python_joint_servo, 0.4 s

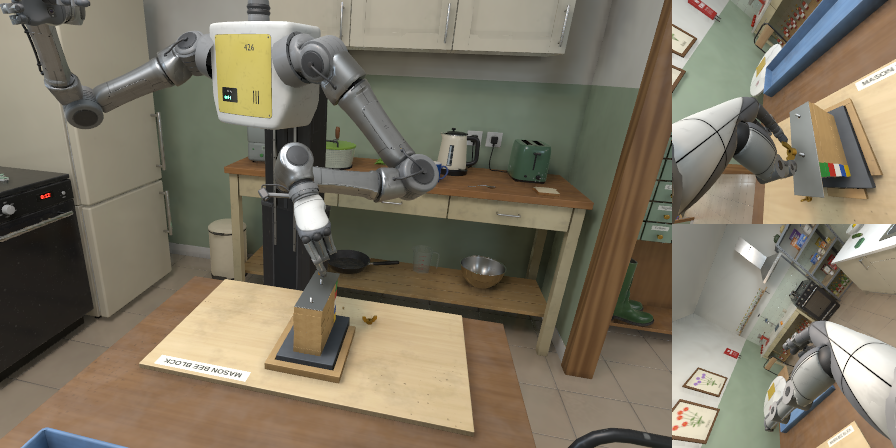R joints 43 44 -1 119 -106 61 -80, 556 -81 1474, 5 100 -3, 98 -6 -18, 104, tips 9 -10 133, 25 112 135, 7 113 135, -11 113 131. L joints -14 45 -24 134 -8 -108 71, 344 447 971, -22 22 -95, -71 -71 0, 18, tips 15 -27 134, 17 -74 135, 7 -48 68, -11 -47 60. Torso joints 904. Camera 1005 912 1370, -78 -51 -35, -56 83 4
right.servo_j([0.747, 0.763, -0.013, 2.084, -1.855, 1.065, -1.391])
right.gripper.move(0.104)
right.move_thumb(0.009, -0.010, 0.133)
right.move_index(0.025, 0.112, 0.135)
right.move_middle(0.007, 0.113, 0.135)
right.move_ring(-0.011, 0.113, 0.131)
left.servo_j([-0.243, 0.780, -0.422, 2.345, -0.134, -1.877, 1.235])
left.gripper.move(0.018)
left.move_thumb(0.015, -0.027, 0.134)
left.move_index(0.017, -0.074, 0.135)
left.move_middle(0.007, -0.048, 0.068)
left.move_ring(-0.011, -0.047, 0.060)
torso.move(0.904)

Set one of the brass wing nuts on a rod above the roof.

left.servo_j([-0.249, 0.775, -0.419, 2.336, -0.128, -1.861, 1.237])
left.gripper.move(0.003)
left.move_thumb(0.015, -0.041, 0.130)
left.move_index(0.018, -0.060, 0.132)
left.move_ring(-0.011, -0.046, 0.060)
